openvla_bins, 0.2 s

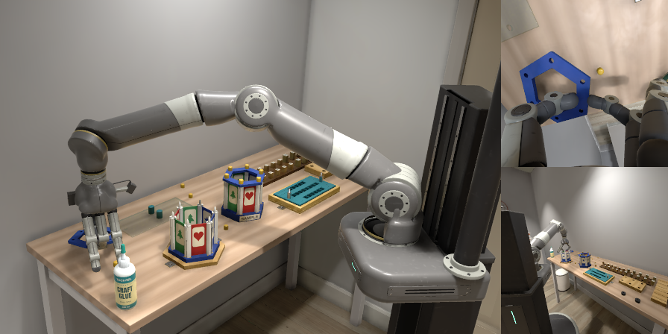R -389 193 1320, -5 92 40, 45 37 -81, 13, tips 0 -22 159, 30 113 167, 0 14 160, -30 112 168. Base. Camera 788, 4 -91 -40

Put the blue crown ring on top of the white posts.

155 102 119 129 133 129 0 128 129 127 128 126 129 128 127 127 128 127 129 128 128 128
